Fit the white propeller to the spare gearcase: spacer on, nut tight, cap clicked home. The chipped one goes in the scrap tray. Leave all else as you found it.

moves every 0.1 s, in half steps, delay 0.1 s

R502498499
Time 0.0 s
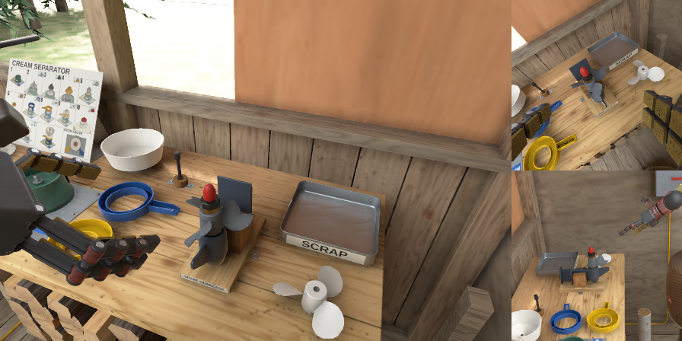C534 R459567328546561564565526428132e426481189

R505486511498500501500
R507466529493500504500
R510446548490502506500
R512432563487502509500
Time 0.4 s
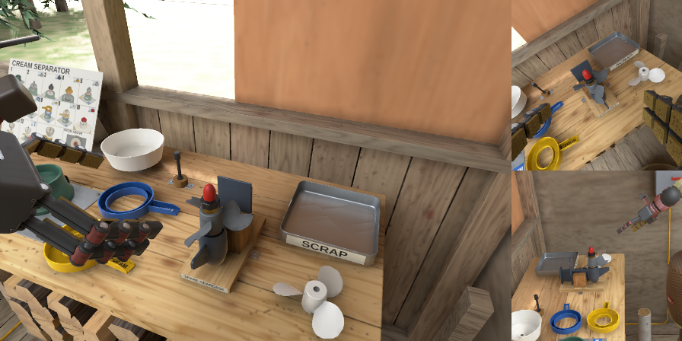C534 R460561333545565562564525427132e425473196

R517426567486502511500
R520422568484502512500
R525420562485500514500
R529420557484500515500
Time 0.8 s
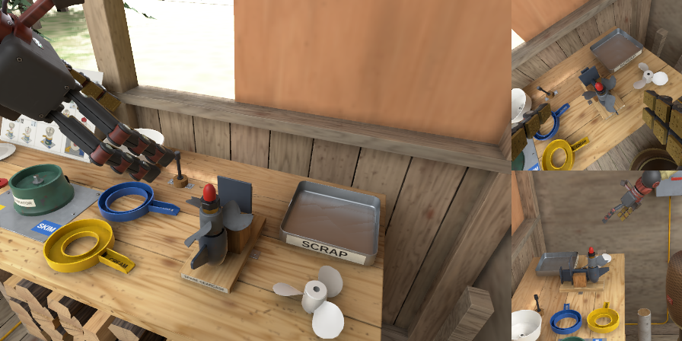C534 R464545348539576553560522423132e422461213

R534422549483500518500
R537426543483500522500
R533442526488498522500
R525462510491498520500
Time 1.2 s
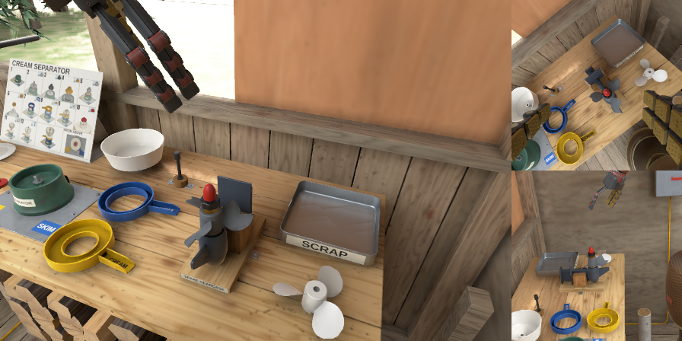C534 R471530358527587542557521421132e423455229

R519478493492498517500
R514486484494500516500
R507494486495500510500
R503498493
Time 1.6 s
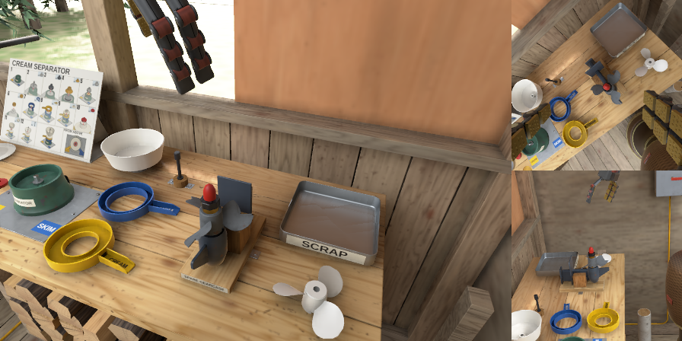C534 R474527356517591538555524420132e423454233

R502498499500500500500
hold
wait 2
R500498496
R501496494
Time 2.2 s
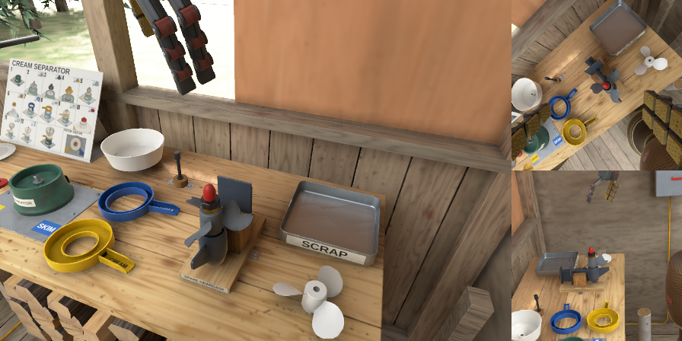C534 R474527356516591538555523420132e423454234

R501494494
hold
hold
hold
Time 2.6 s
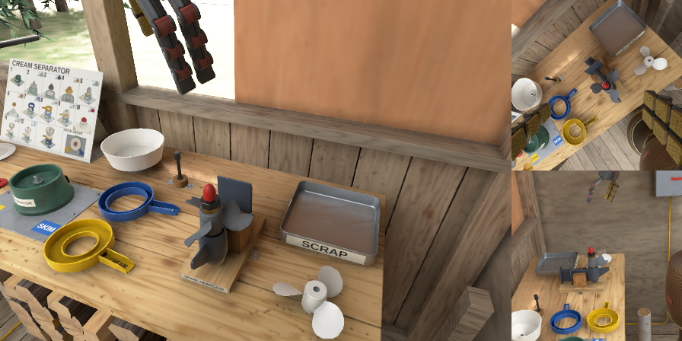C534 R474527356516591538555523420132e423454233

R501500497
R501510497e502514503
R501522497e501528502
R501536497e502542503
R501544497e501546502
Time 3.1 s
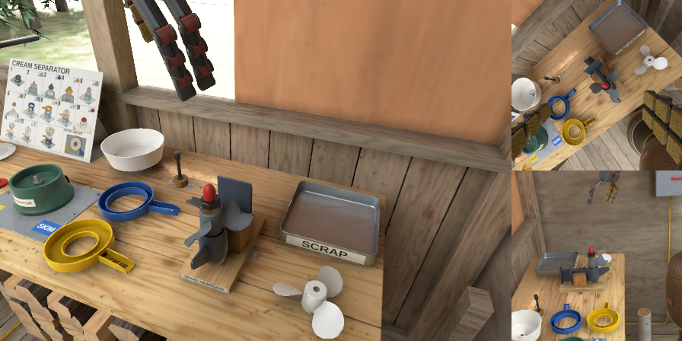C534 R474531356516591538555523420132e423460233

R501554497e502548503
R501554497e502546503
R501546497e502544503
R501538497e501544502
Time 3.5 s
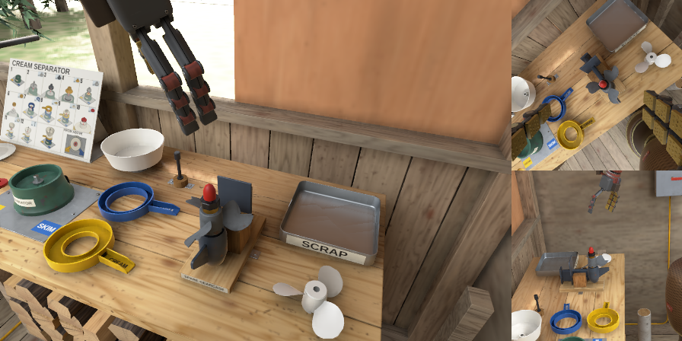C534 R474541356516591538555523420132e423467234

R501540497e501544502
R501540497e502544503
R501540497e502544503
R501540497e501544502
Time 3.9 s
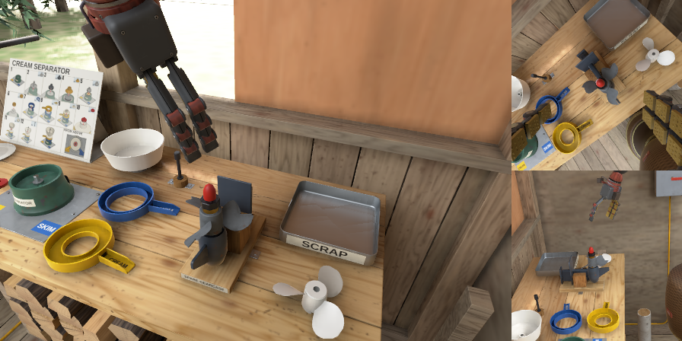C534 R474552356516591538555523420132e423479233

R501540497e501544502
R501540497e502544503
R501536497e502544503
R501528497e501542502
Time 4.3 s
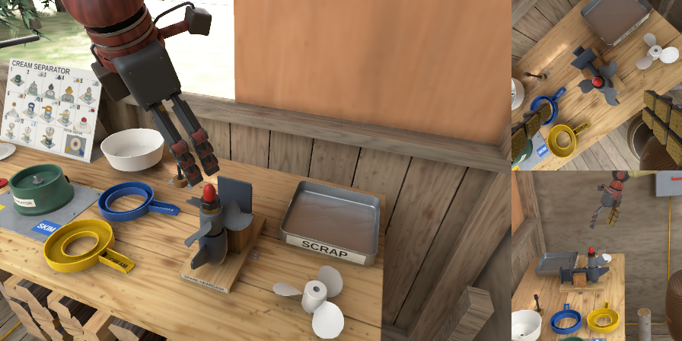C534 R474561356516591538555523420132e423489233

R501514497e501526502
hold
hold
hold
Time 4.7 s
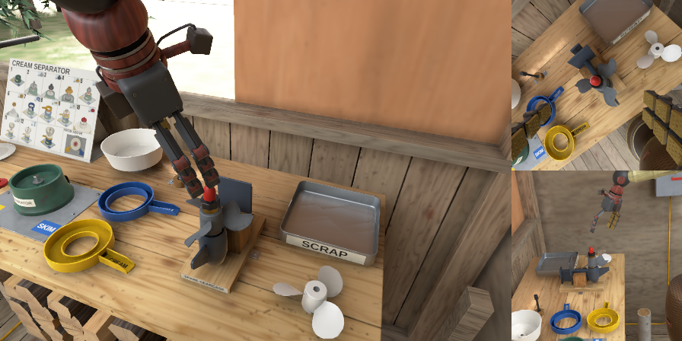C534 R474564356516591538555523420132e423492233

hold
hold
R505506508493500504460
R510514520484500508460
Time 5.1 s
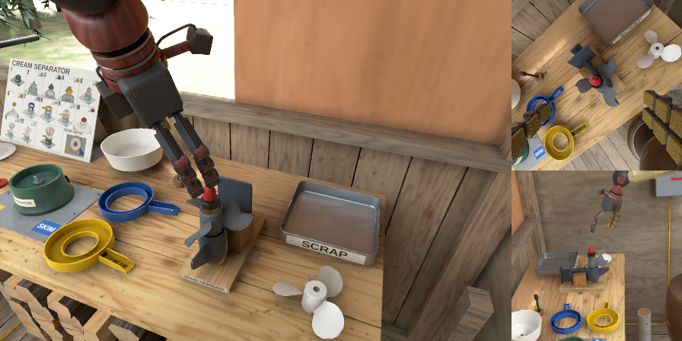C534 R474564356516591537555523420132e424492235

R516526532476500511460
R518530536471500511500
R519530533470500512500
R517528530473500513460
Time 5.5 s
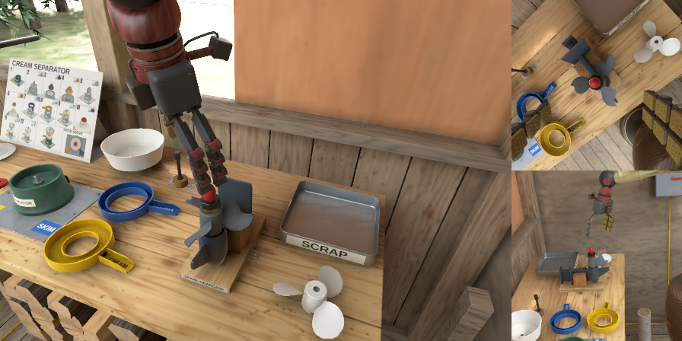C534 R478570363508598519554512416129e433492256

R514532526477500512460
R511538521482500509460
R508542512487500506460
R503542505492500503460
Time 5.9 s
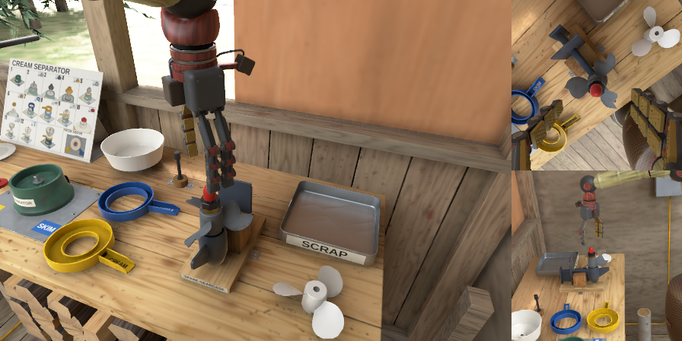C534 R481578369500600502553502415095e440496272

R501538502497500499460
R499534498500500500460
R498524497500500500468
R499516498
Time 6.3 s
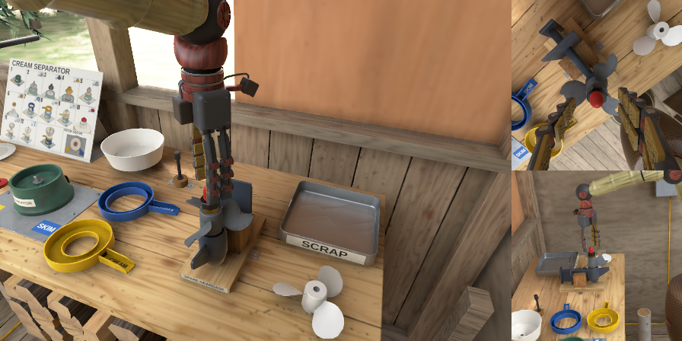C534 R481587369499600500553500415058e441497275

hold
R499502498
hold
R499498498502500499473
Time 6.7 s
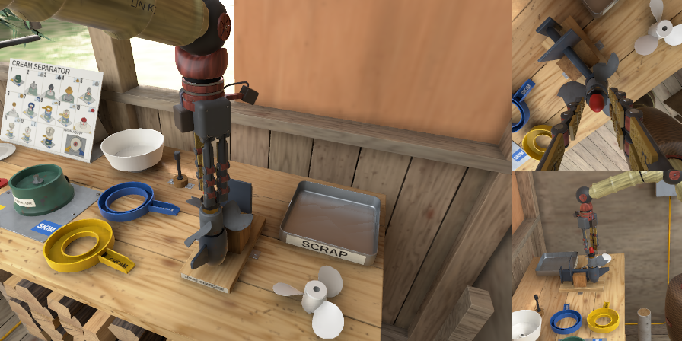C534 R481589370500600499553500415040e441497275

R499496498
hold
hold
hold
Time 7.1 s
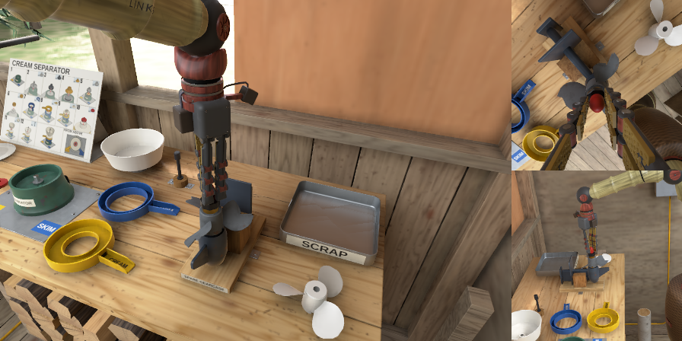C534 R481589370500600500553500415023e441497275

hold
hold
hold
hold
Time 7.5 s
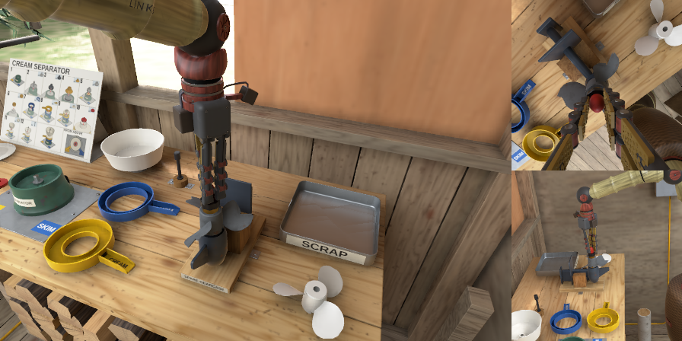C534 R481589370500600500553500415022e441497275

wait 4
R497496499
hold
hold
R497488499
R497482499
R497474499
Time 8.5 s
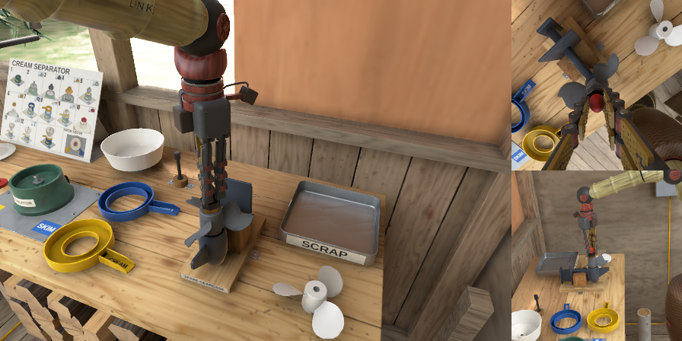C534 R481589370500600500553500415022e441497275

R497466499
R496458498
R498472497
hold
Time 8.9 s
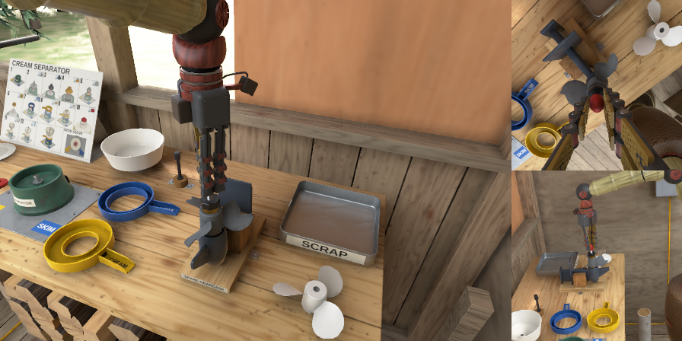C534 R481584370500600500553500415022e440497274

R500494500
R499498498
hold
hold
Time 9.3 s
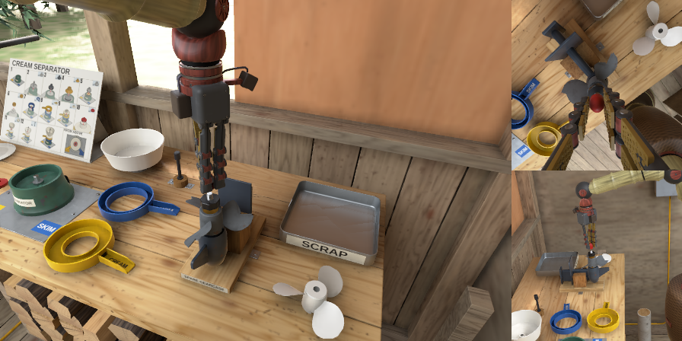C534 R481583370500600500553500415022e440497274

hold
R496482505500508500500
R494468516500516500500
R489470538500524500500
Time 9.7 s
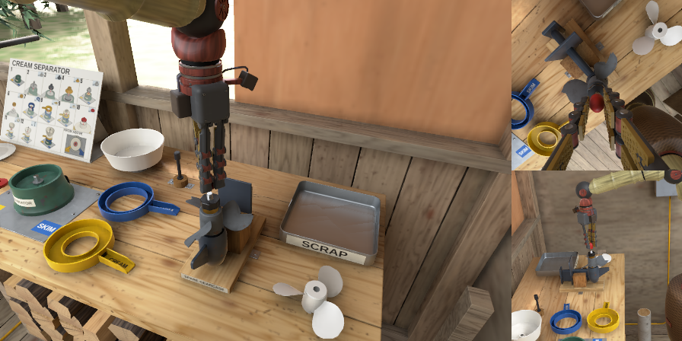C534 R480581371500600500550500413022e440497275

R483486556498530501500
R479504571500534500500
R476516574501536502500
R478526569503536501500
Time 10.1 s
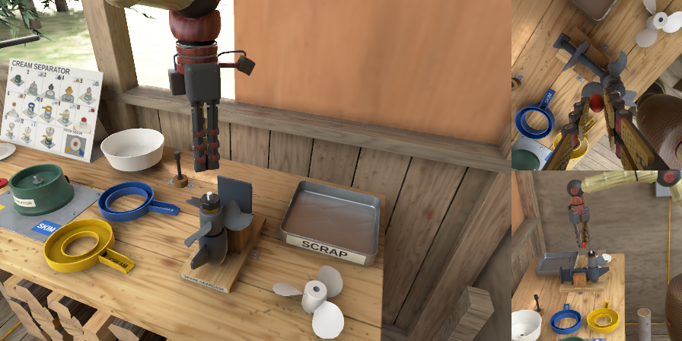C534 R477579384500600499529499404022e442501287

R478532566502536499500
R480538565502536499500
R480542565502536499500
R481548562503538501500
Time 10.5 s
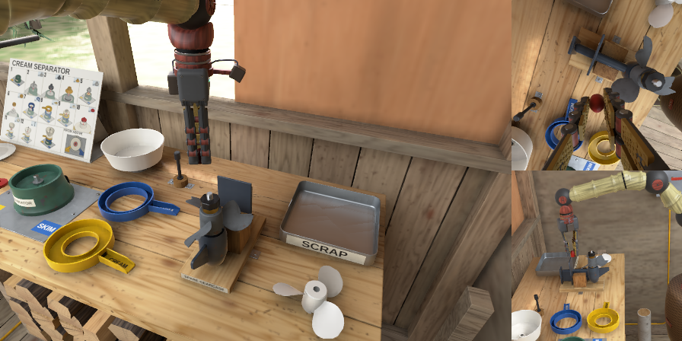C534 R472587399500600499502499400022e443508300

R480550558503538501500
R482552554502536499500
R485556550502536499500
R485560547500536500500
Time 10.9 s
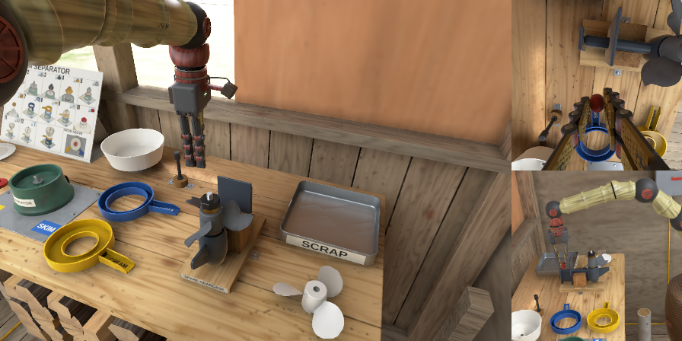C534 R468599412500600500474500403022e444517312

R486564545501536502500
R488566541503536501500
R489568535502538499500
R489570528502538499500
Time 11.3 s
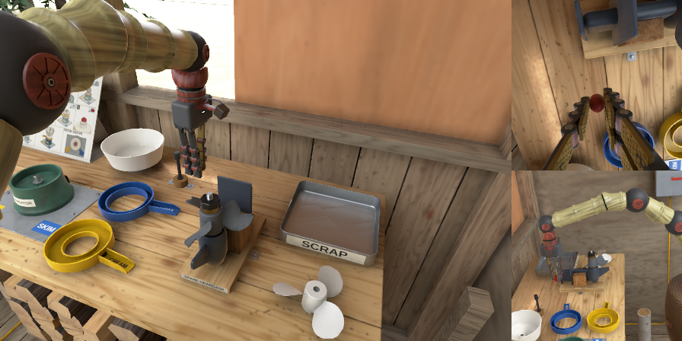C534 R466614422500600500449499414022e444526321

R490574525502536499500
R495572518502534499500
R496568509502532499500
R498556504503526501500
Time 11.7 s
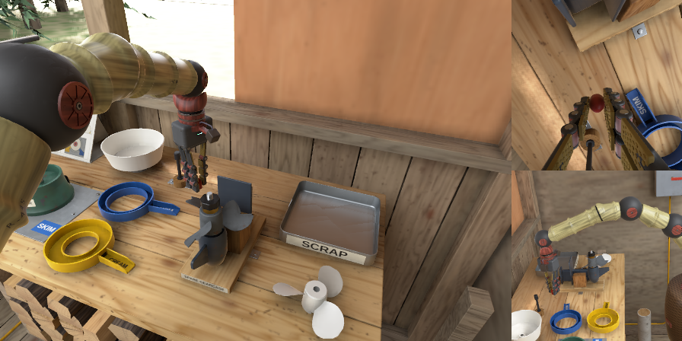C534 R464630427500600500428500431022e444533327

R498542501501518502500
R499526498500510500500
R501518497
R501508497
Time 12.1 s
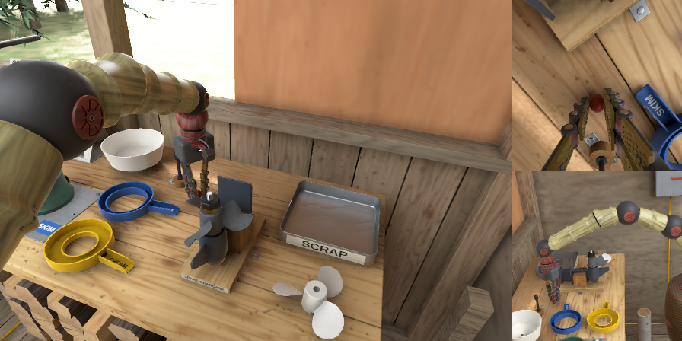C534 R464638428500600500420500440022e444536329

R501502497500498500518
hold
R499498498500500500500
hold
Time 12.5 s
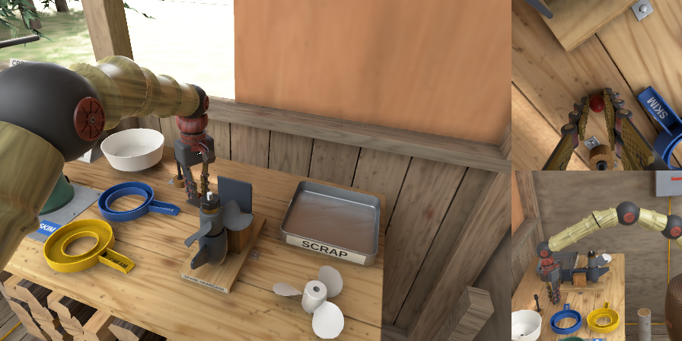C534 R464640428500600500421500439022e444536329

hold
hold
hold
hold
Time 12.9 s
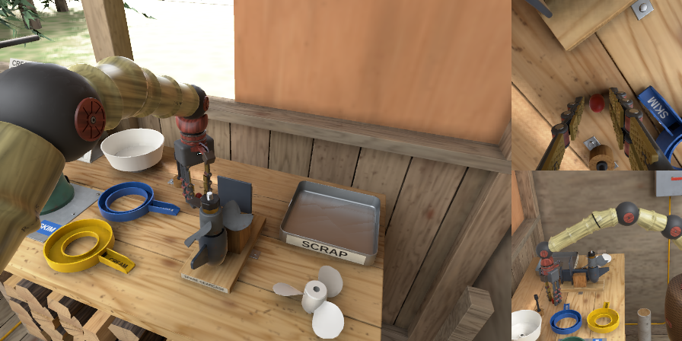C534 R464640428500600500420500439040e444536329

hold
R501496497
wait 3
R499468498
R498438497500502500500
R500420496500514500500
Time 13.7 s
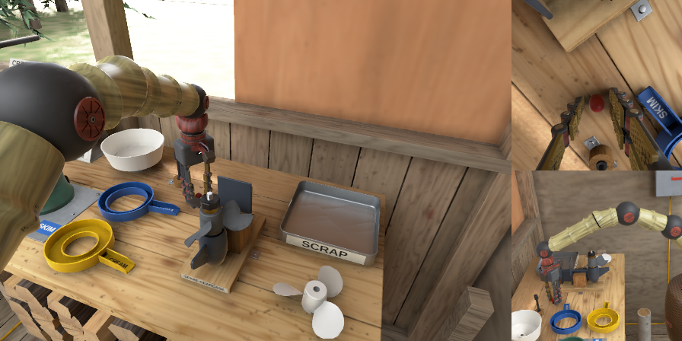C534 R464636428500600500420500439040e444534328

R501424490500526500500
R504426488500534500500
R505428482500536500507
R507430477500536500500
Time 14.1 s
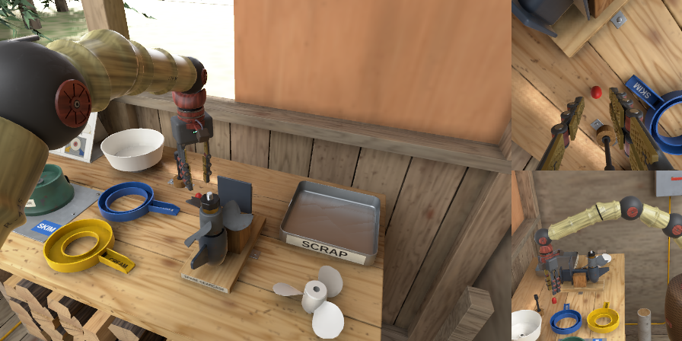C534 R464620426500600500410500456040e444528323

R507430470500536500500
R510434463500538500500
R510438460500538500500
R511442455498536501500
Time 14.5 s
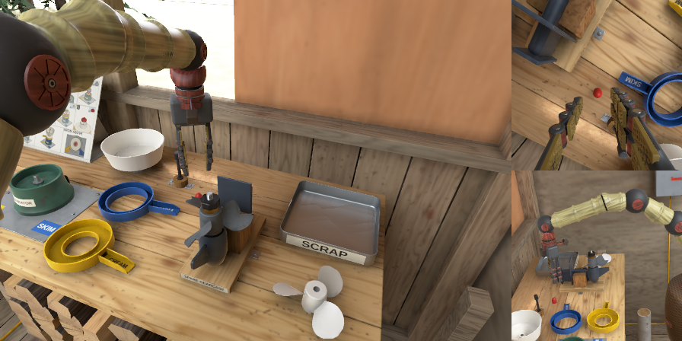C534 R466608421500600501402500479047e443522318

R514444451498536501500
R516448447499536498500
R515452445499536498500
R516456443498536501500
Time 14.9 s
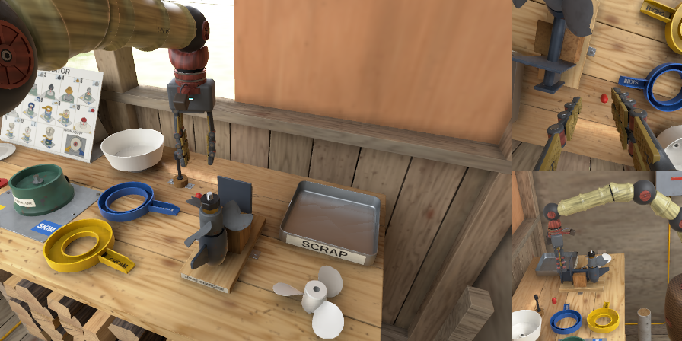C534 R469595409501600501401501510047e443512306

R516458440498536501500
R517462437498536501500
R517466437500536500500
R517470434499536498500
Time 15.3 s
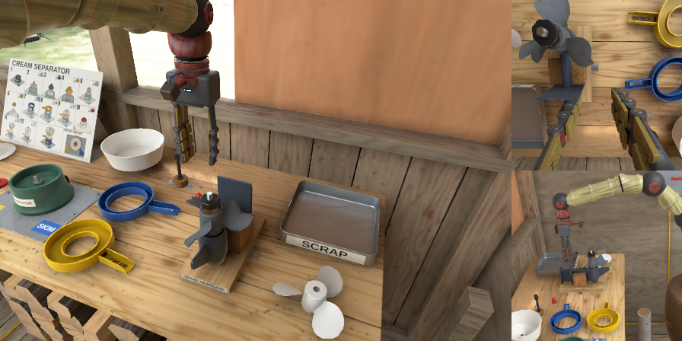C534 R472588398500600501406500534047e443507297

R519474433497536499500
R518478432498536501500
R520484430500536500500
R520492430499536498500
